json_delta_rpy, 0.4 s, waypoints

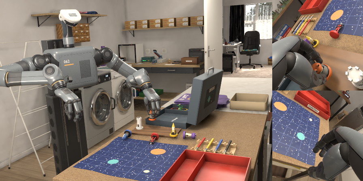R 563 -297 183, 1 -1 -100, 99 16 1, 34, tips 17 21 124, 26 72 125, 6 72 125, -13 40 67. L 549 171 97, 0 1 -100, -99 11 0, 25, tips 17 -26 123, 25 -67 125, 6 -69 124, -13 -40 62. Base. Camera 1761 -885 546, -77 61 -19, 63 78 -5

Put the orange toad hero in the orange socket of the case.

{"right": {"position": {"x": -0.1, "y": 0.1, "z": -0.2}, "thumb": {"thumb_x": 0.1, "thumb_y": -0.2, "thumb_z": 0.2}, "index": {"index_x": -0.3, "index_y": 0.1, "index_z": 0.0}, "middle": {"middle_x": 0.0, "middle_y": 0.3, "middle_z": 0.0}, "ring": {"ring_x": -0.3, "ring_y": 0.0, "ring_z": 0.1}}, "left": {"position": {"x": -17.6, "y": 69.9, "z": 36.8}, "rotation": {"roll": 0.3, "pitch": 0.0, "yaw": 17.1}, "grip": 0.11, "thumb": {"thumb_x": 1.0, "thumb_y": -9.5, "thumb_z": -2.0}, "index": {"index_x": 0.0, "index_y": 4.0, "index_z": -1.2}, "middle": {"middle_x": 0.0, "middle_y": 5.0, "middle_z": -1.0}, "ring": {"ring_x": 0.0, "ring_y": -0.5, "ring_z": -3.9}}}
